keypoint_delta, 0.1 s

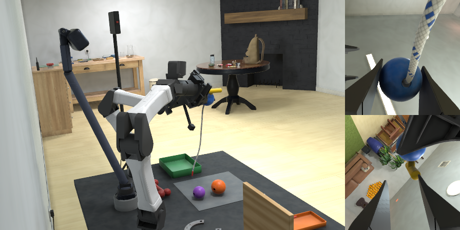R 94 298 1443, 67 18 72, -52 -57 63, 47. L 128 333 1522, 75 -32 -57, 61 2 79, 59. Camera 704, -2 24 97, 100 6 0

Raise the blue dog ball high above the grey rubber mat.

R500496501499497504498496502 L500497500492494492504494508
